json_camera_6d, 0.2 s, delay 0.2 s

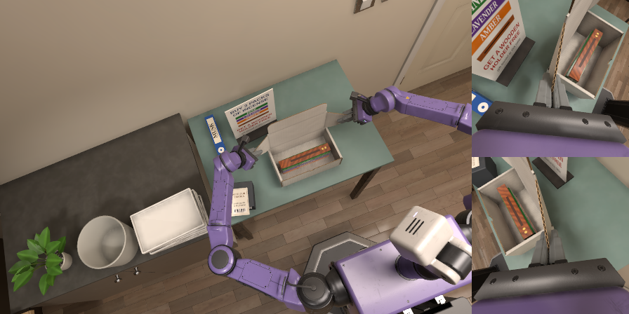R 422 -153 1389, -54 24 80, 6 -94 32, 6. L 88 -20 1400, 60 -21 77, 68 65 -35, 6. Base. Camera 1488, -16 -32 -93
{"right": {"position": [0.422, -0.153, 1.389], "rotation": [-0.838, -0.223, -0.499, 0.058, -0.944, 0.324], "gripper": 0.006}, "left": {"position": [0.088, -0.020, 1.400], "rotation": [0.428, -0.730, -0.533, 0.676, 0.650, -0.348], "gripper": 0.006}, "base": [0.000, 0.000, 0.000]}

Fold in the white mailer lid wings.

{"right": {"position": [0.416, -0.132, 1.383], "rotation": [-0.778, -0.473, -0.412, 0.401, -0.880, 0.253], "gripper": 0.000}, "left": {"position": [0.106, -0.008, 1.392], "rotation": [0.215, -0.868, -0.448, 0.885, 0.367, -0.286], "gripper": 0.000}, "base": [0.000, 0.000, 0.000]}
